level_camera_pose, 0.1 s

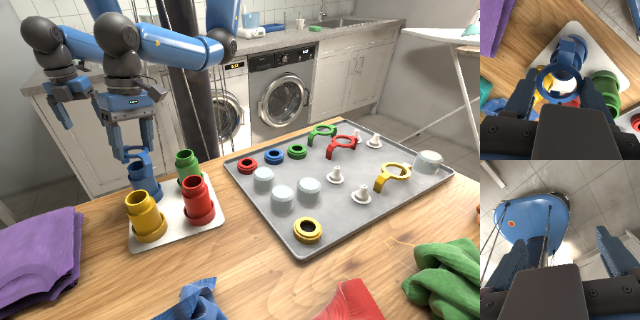R -459 277 610, 0 100 0, -100 0 -7, 94. L -255 271 439, -12 97 -20, 59 23 77, 59. Base. Camera 423, -4 58 81, 100 7 0
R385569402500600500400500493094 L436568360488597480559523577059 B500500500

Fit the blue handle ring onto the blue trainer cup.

L436572360484595474559531575049
